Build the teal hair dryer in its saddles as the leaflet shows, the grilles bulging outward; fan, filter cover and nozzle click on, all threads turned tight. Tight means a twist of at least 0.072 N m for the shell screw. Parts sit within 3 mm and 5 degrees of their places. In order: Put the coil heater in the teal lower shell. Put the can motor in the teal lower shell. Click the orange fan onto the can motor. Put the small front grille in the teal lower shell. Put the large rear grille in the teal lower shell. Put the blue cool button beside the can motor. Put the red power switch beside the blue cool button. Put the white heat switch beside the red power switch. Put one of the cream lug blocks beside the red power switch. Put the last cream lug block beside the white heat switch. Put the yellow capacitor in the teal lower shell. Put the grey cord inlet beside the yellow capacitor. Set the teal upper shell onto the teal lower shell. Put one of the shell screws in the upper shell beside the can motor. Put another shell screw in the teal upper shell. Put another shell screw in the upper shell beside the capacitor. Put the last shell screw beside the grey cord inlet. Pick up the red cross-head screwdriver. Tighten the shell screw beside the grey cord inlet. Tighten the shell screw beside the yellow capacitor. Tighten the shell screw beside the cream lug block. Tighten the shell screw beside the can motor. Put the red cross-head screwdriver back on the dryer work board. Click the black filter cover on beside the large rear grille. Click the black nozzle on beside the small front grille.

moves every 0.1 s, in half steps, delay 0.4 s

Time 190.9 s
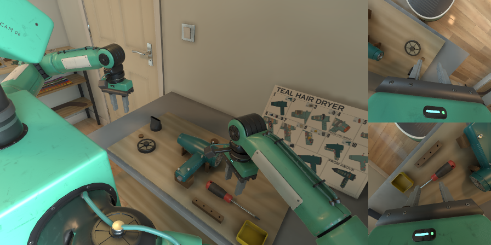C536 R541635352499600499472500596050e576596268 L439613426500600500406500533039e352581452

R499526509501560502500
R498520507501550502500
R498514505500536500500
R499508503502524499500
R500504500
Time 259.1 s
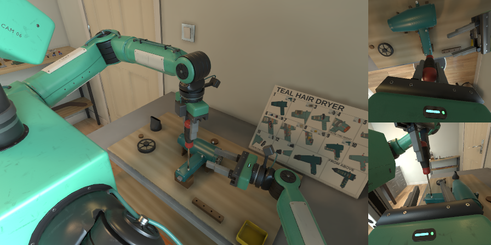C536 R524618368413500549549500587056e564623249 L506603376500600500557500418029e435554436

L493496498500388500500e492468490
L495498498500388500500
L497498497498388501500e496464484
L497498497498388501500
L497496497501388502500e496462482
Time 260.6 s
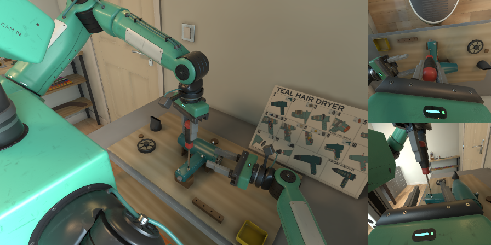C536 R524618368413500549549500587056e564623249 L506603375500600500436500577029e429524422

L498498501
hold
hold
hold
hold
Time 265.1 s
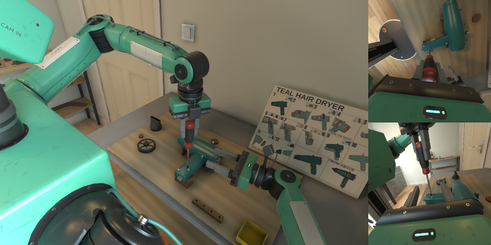C536 R524618368413500549549500587056e564623249 L505604376500600500585500552029e432541433

L499498496498388501500e497460475
L499498498501388502500
L499496498501388502500e497458469
L499496498500388500500
L500496500500388500500e497458465
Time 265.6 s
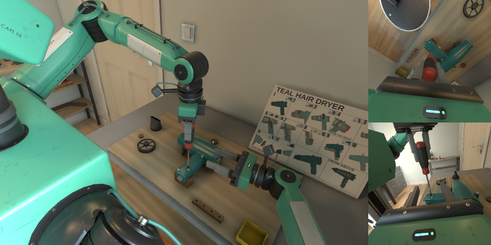C536 R524618368413500549549500587056e564623249 L505604375500600500506500600029e430533429

L500498500500388500500
L500498500500388500500e499456458
L500498500499396498500
L498496501499436498500
hold
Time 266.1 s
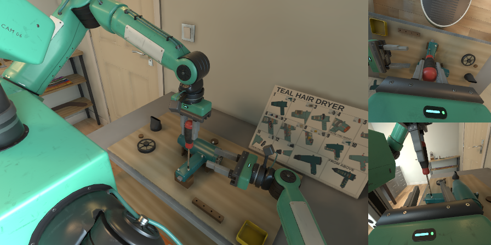C536 R524618368413500549549500587056e564623249 L506603375500600500415500552029e429520419

L498498501500498500500
L498498501
hold
hold
L496504500
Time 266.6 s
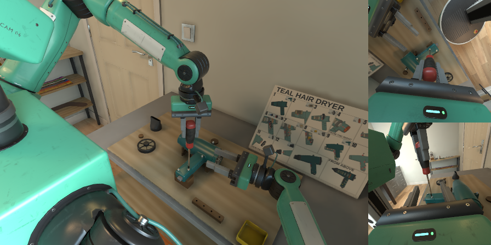C536 R524618368413500549549500587056e564623249 L506603375501600500400501494029e428512412

L496512500500510500500
L496510500500544500500e508520516
L495502498500580500500e505532530
L493500498500594500500
L494500500500596500500e505546541
L494500500498598501500
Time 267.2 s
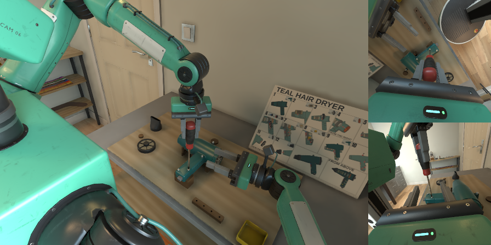C536 R524618368413500549549500587056e564623249 L506605375500600500400500502029e429514413

L494500500498598501500e507544536
L494500500498598501500
L494500500500594500500e506542528
L494500500500576500500
L494500500499556503500
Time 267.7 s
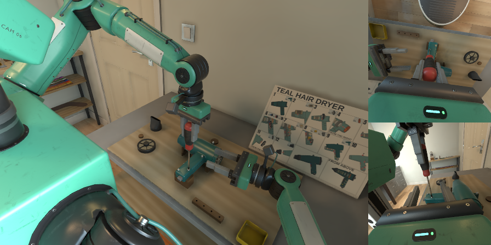C536 R524618368413500549549500587056e564624249 L506605375501600501432500574029e430523422

L494500500499546503500e506520511
L494500500501546502500
L494500500501546502500
L494500500499544503500
L496498501500500500500
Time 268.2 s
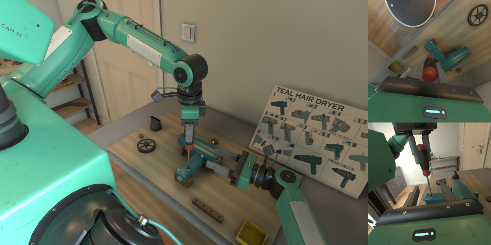C536 R524618368413500549549500587056e564623249 L506605376501600500504500600029e430532428

L497498499
hold
L497498499
hold
hold
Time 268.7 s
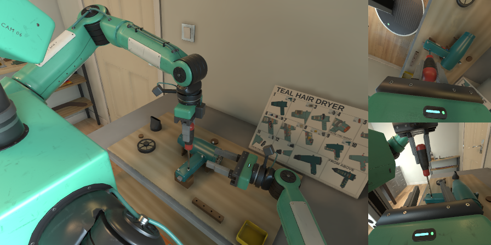C536 R524618368413500549549500587056e564623249 L505605376502600500533500594029e430536430

L496496500
L497492499
L497490499
L497488499
L500488504500488500500
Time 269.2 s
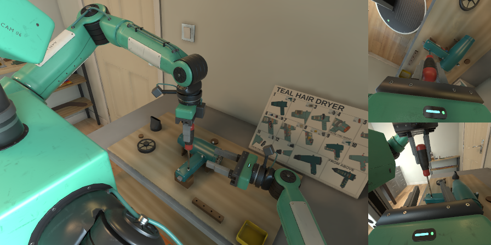C536 R524618368413500549549500587056e564623249 L505605376501600500530499595029e431535430

L505488509500470500500e499484492
L512490515500444500500e501478485
L520494520500416500500e505476479
L525496527500400500500e507476478
L526494529500396500500e508476476
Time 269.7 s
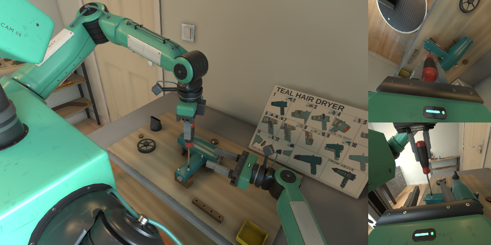C536 R524618368413500549549500587056e564623249 L506603376501600500523499597029e430534430

L525496527500396500500e509476473
L525496527500396500500e511478472
L524496529500396500500e514480474
L524498529500396500500e514482474
L518500525500412500500e512486476
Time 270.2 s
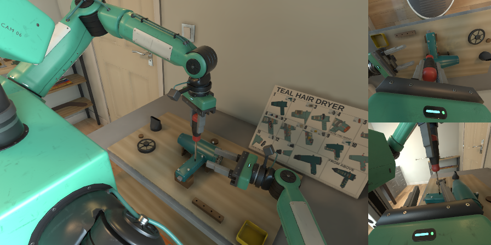C536 R524618368413500549549500587056e564623249 L513602383500600501441500581029e431527424

L513504517500438500500e511494483
L506502511499466498500e507498491
L499500503499488498500e506500498
L496498500502498499500
hold
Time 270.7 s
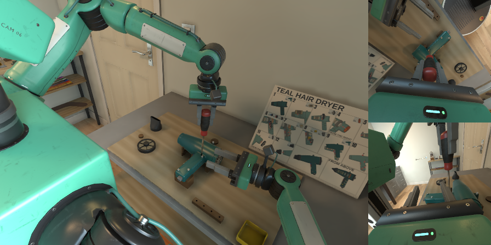C536 R524618368413500549549500587056e564623249 L520602390500600500400500503029e434521417

L497498499500500500500
L496500500498476501500
L494502502498440501500
L494506502500446500500e503502497
L496510500502482499500e503518514
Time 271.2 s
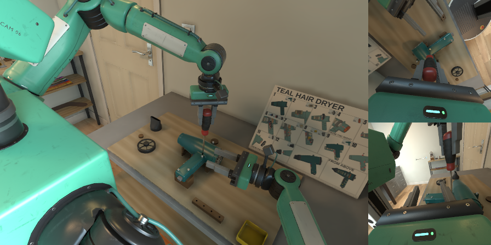C536 R524618368413500549549500587056e564623249 L520602391500600501400500493029e434520415

L496508500499532498500e504530526
L494504500498580501500e504538533
L494506500500606500500
L494506500500614500500e504546535
L494504500498614501500
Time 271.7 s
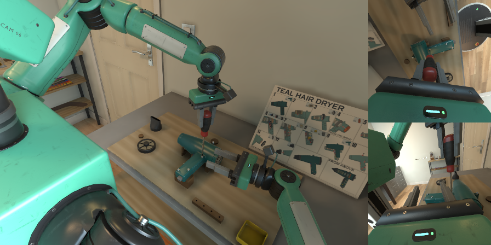C536 R524618368413500549549500587056e564623249 L520604391500600501404501472029e434522417

L494504500500612500500e504542528
L494504500500612500500
L494504502500614500500e506540521
L494504502500614500500
L494504502500614500500e507538519
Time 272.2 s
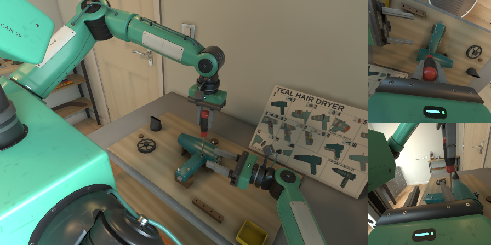C536 R524618368413500549549500587056e564623249 L519604391501600501421500561029e434530424

L496504501501614502500
L496504501501614502500e509534512
L497504503500614500500
L497504503500614500500e507536512
L497504503500612500500
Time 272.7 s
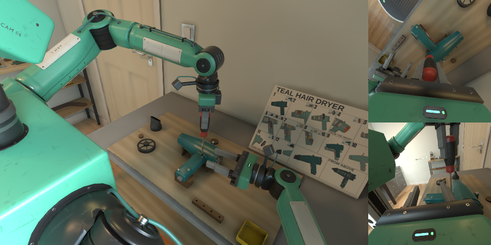C536 R524618368413500549549500587056e564623249 L519604392501600500516500599029e434539430

L498504501500612500500e507532508
L498504501500614500500
L498504501500614500500e507530506
L498504501500614500500
L500504500500614500500e504512500
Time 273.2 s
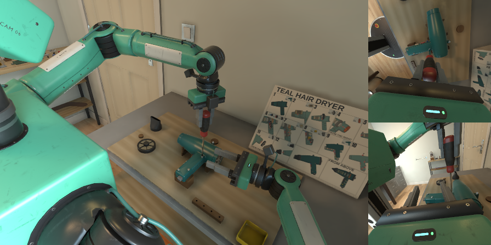C536 R524618368413500549549500587056e564623249 L519604392501600500594499533029e435548434

L499504498500614500500
L499504498500612500500e507520502
L497504499500582500500
L497504499497538499500
hold
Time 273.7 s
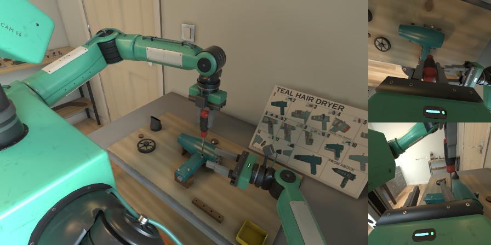C536 R524618368413500549549500587056e564623249 L520604392500600501574500433029e437553435

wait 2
L497498499
L498492501498492501500
L496490501498452501500e499486496
L494490500500410500500e496476495
L494492500500392500500e496476495
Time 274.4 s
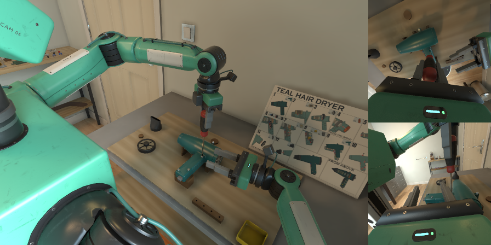C536 R524618368413500549549500587056e564623249 L520604392500600501534500406029e437556435

L494496500500390500500e496478495
L494498500501388502500
L496498500501388502500e498474490
L496498500500388500500
L495496498500388500500e496474491
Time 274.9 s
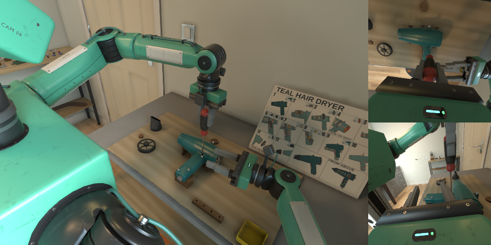C536 R524618368413500549549500587056e564623249 L520603392501600500580500440029e436552434

L495498498498388501500
L495496498500388500500e499472485
L497498497500388500500
L496496495500388500500e502470482
L497498497498388501500e501466480
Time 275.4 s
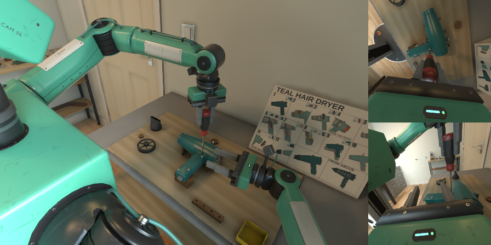C536 R524618368413500549549500587056e564623249 L519603392500600500591500542029e435544432

L497498497498388501500
L499498498501388502500e504470477
L499496498500388500500
L499496498500388500500e502466471
L499498498498390501500
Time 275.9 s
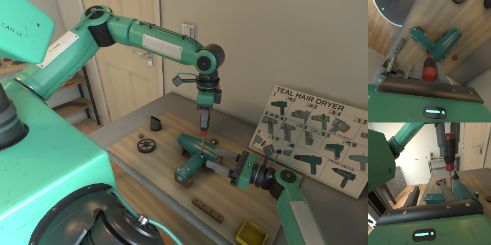C536 R524618368413500549549500587056e564623249 L519603391500600500506500600029e434535428

L500496500500390500500e504466466
L500496500500388500500
L500496500500388500500e507466461
L499498503500396500500e505484479
L498498501500436500500
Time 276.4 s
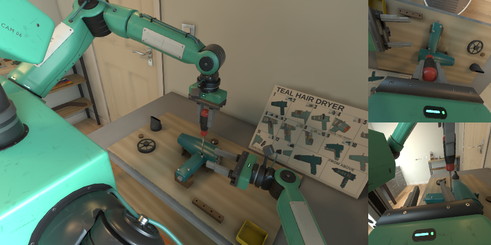C536 R524618368413500549549500587056e564623249 L519603391500600500410500543029e434524419

L496498501500478500500e504508505
hold
hold
L497506497500502500500
L495512498499512498500
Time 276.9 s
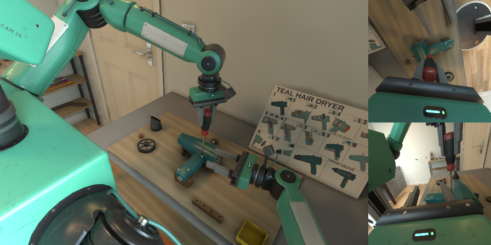C536 R524618368413500549549500587056e564623249 L520603391500600500407500464029e434519414

L494508500499550498500
L495502498499590498500e503534531
L495500498500608500500
L496500500500612500500e504544535
L494500500498614501500
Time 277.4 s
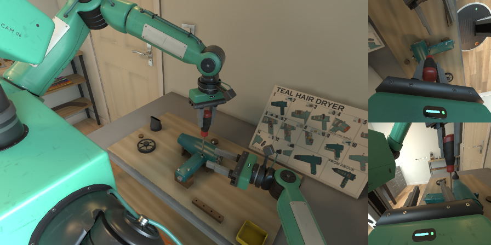C536 R524618368413500549549500587056e564623249 L520604391500600500406500466029e434520415

L494500500497612499500e502542529
L494502500499612498500
L493502498500612500500e506540521
L496502500500612500500
L496502501498612501500e505538519
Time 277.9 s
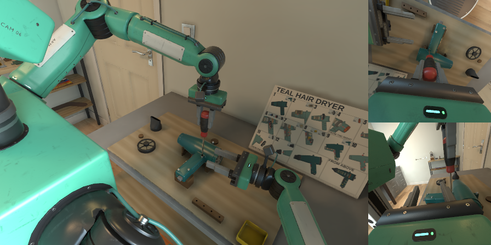C536 R524618368413500549549500587056e564623249 L519604391500600501420500560029e434530424

L496502501498612501500
L496502501500610500500e506536515
L496502500500610500500
L496502501498612501500e506534511
L496502501498612501500
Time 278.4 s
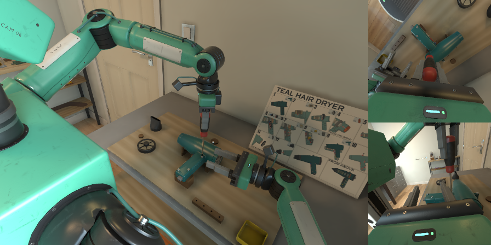C536 R524618368413500549549500587056e564623249 L519604392500600501514499599029e434539430

L498502501498612501500e507532508
L497502499500612500500
L497502499500612500500e508528505
L497502499500612500500
L499502498500610500500e510528503
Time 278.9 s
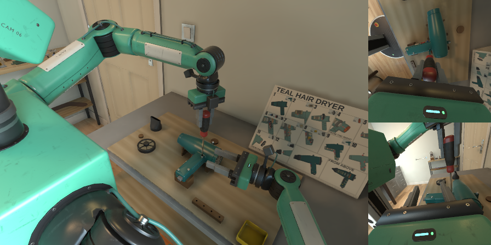C536 R524618368413500549549500587056e564623249 L519604392501600501597499525029e435549434

L499502498498610501500
L499502498498604501500e509522501
L497496497500564500500
L495490498500514500500
L496488500498456501500
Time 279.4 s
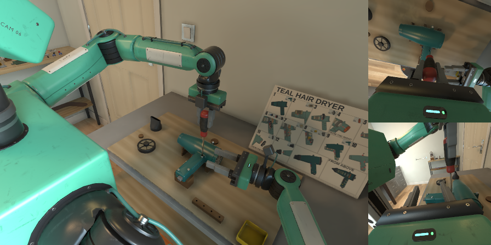C536 R524618368413500549549500587056e564623249 L520604392501600501575500434029e437554435

L496490501498410501500e498480494
L494494502501392502500e497474493
L494496500501388502500
L495498498500388500500e498480494
L496498500500388500500
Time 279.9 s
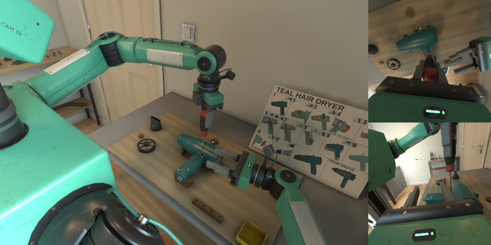C536 R524618368413500549549500587056e564623249 L520603392500600500549500413029e437556435

L494496500500388500500e497476493
L493498498498388501500
L495498498500388500500e498474490
L497498497501388502500
L497496497498390501500e501470485
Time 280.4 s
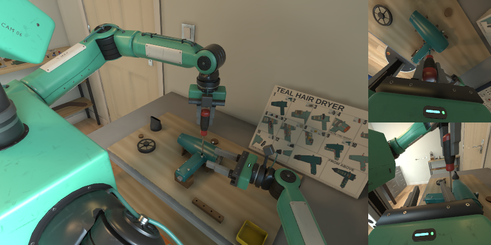C536 R524618368413500549549500587056e564623249 L519603392500600500600500500029e436549434

L497498497498388501500
L497496497500388500500
L499496496500388500500e501468480
L499498498500388500500
L499498498500388500500e502468478
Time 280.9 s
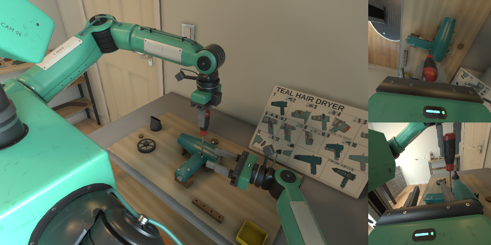C536 R524618368413500549549500587056e564623249 L519603392500600500538500593029e434540430

L497496499498388501500
L497496499498388501500e503466473
L500498500500390500500
L500496500500390500500e504466466
L498496501500388500500
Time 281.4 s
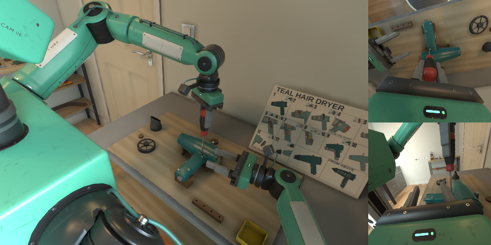C536 R524618368413500549549500587056e564623249 L519603391500600500444500583029e434532426

L498496501500396500500e506468466
L498498501500436500500
L498498501500478500500
hold
hold
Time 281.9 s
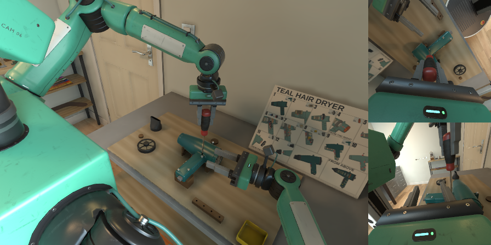C536 R524618368413500549549500587056e564623249 L520603391501600500400501490029e434522417

hold
hold
L496506500500502500500
L496512500500510500500
L495508498500550500500
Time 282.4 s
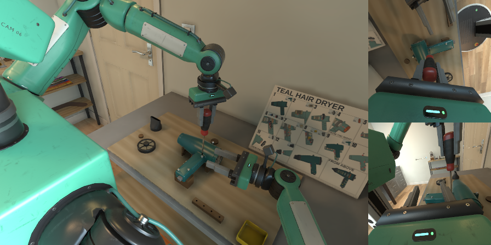C536 R524618368413500549549500587056e564623249 L520603391500600500407500463029e434519415

L495502498500592500500e504534528
L493500498500608500500
L493500498500610500500e503544535
L494502500498612501500e503542531
L494502500498612501500
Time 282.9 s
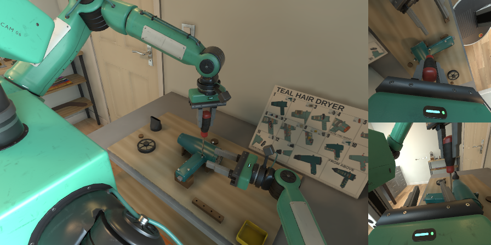C536 R524618368413500549549500587056e564623249 L520605391500600501400500500029e434523418

L494502500498612501500e504544528
L494502500498612501500
L494502500498610501500e504542522
L494502502498610501500
L496502501498612501500e506538517
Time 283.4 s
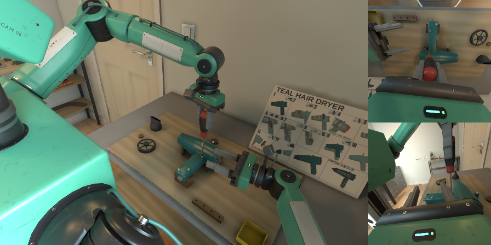C536 R524618368413500549549500587056e564623249 L519604391501600501452500588029e434533426

L496502501498612501500
L496502500500612500500e507536512
L496502500500612500500
L496502501498612501500e506534511
L498502501498612501500
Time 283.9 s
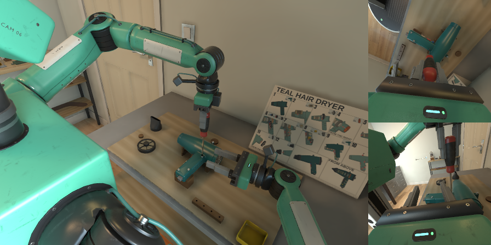C536 R524618368413500549549500587056e564623249 L519604392501600500554499584029e434543432

L497502499498612501500e510530505
L497502499500610500500
L499502496500610500500e510526503
L499502498499612503500
L499502498499612503500e511524500
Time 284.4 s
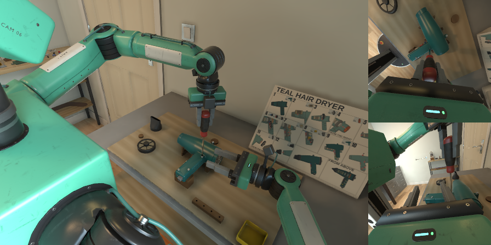C536 R524618368413500549549500587056e564623249 L519604393501600500600499492029e436551434

L497502497498604501500
L495496498498564501500
L495490498498514501500
L496488500499456503500e500488496
L496490500501410502500e498478494
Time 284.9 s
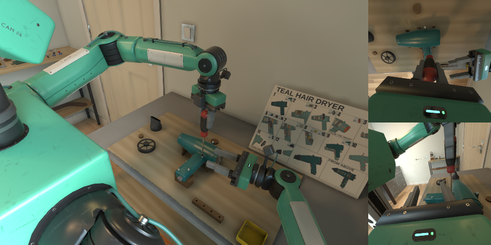C536 R524618368413500549549500587056e564623249 L520604392500600501543501410029e437556435

L494494500500390500500e496476495
L494498502500388500500
L494498502500390500500e496480495
L494498500501388502500
L495496498501388502500e497476493
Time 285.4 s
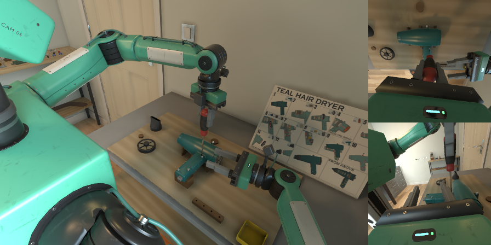C536 R524618368413500549549500587056e564623249 L520603392500600500573500432029e437554435

L495498498500388500500
L495496498500388500500e496474491
L495498498498388501500
L497496497500388500500e499470485
L497498497501388502500
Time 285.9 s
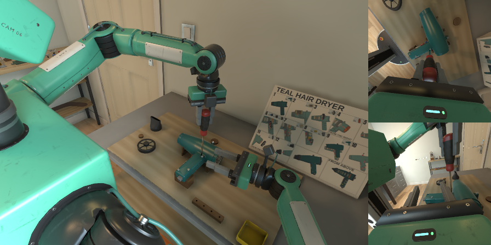C536 R524618368413500549549500587056e564623249 L519603392500600500595500532029e435548433

L496496495501388502500e500468483
L497498497500388500500
L497496499500388500500e500468478
L499498498498388501500
L501496497500388500500e503466473
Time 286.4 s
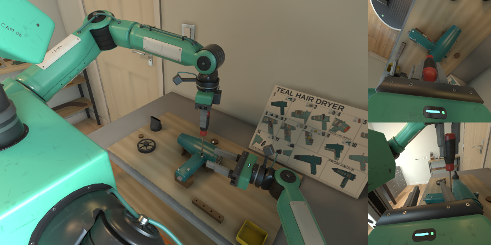C536 R524618368413500549549500587056e564623249 L519603391500600500517500599029e434540430

L499496498500390500500
L499496498500390500500e504464471
L498498501500388500500
L500498500500388500500e506466464
L500498500500396500500
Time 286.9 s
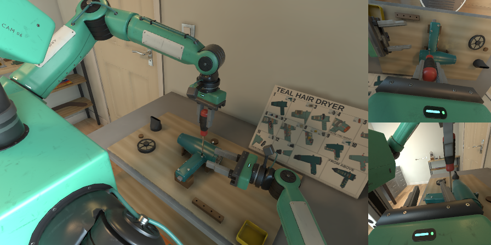C536 R524618368413500549549500587056e564623249 L519603391500600500415500553029e434528423

L498496501500436500500
L496496501500478500500
L496498501
hold
L497500499
